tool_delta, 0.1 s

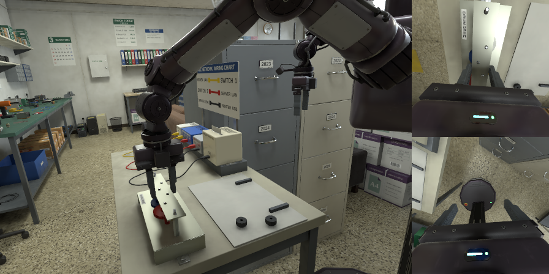R 350 157 861, 0 100 0, 57 0 82, 110. L -123 278 517, 0 100 0, 92 0 40, 41. Base. Camera 372, -2 27 96, 100 5 0

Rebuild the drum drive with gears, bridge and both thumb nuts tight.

R500500500 L500500501500500500512 B500500500
